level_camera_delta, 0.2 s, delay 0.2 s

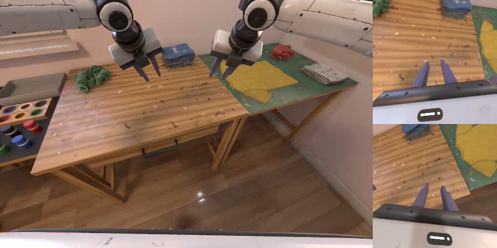R 121 277 472, -12 85 51, 97 20 -12, 40. L -130 276 468, 4 85 53, 90 -26 35, 38. Base. Camera 1304, 0 77 63, 100 0 0

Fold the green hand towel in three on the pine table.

R500499500500500500500 L500499500500500500500 B466496616
